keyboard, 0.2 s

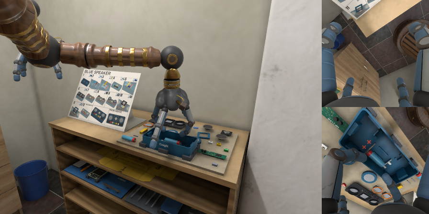R 47 305 670, 4 100 7, -87 0 49, 60, tips 0 -41 175, 146 0 158, 0 38 172, -145 0 158. L -567 112 875, 0 100 0, 95 0 -30, 195, tips 0 110 179, 110 0 179, 0 -110 179, -110 0 179. Camera 373, 0 29 96, 100 -1 0

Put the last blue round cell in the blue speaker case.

R> a19 r31 w1 z9 middle 0 2 2 L> a1 r1 s1
